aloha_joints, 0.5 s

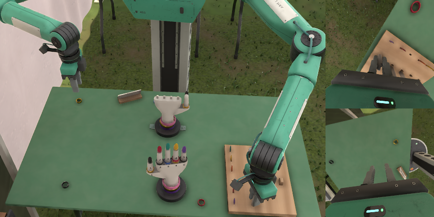R joints 70 62 -81 129 -102 89 -28, 434 -259 178, -1 1 -100, -100 -8 1, 31. L joints 77 39 -99 60 -91 70 -41, 720 378 52, 0 1 -100, -89 -46 -1, 14. Torso joints 665. Base. Camera 1388 207 1094, -69 -12 -71, -16 99 -1
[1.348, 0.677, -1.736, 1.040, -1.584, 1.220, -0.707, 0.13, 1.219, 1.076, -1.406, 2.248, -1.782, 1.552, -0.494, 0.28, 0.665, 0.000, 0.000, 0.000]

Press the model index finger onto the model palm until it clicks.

[1.368, 0.688, -1.734, 1.067, -1.583, 1.242, -0.694, 0.00, 1.219, 1.077, -1.406, 2.249, -1.782, 1.552, -0.494, 0.28, 0.665, 0.000, 0.000, 0.000]
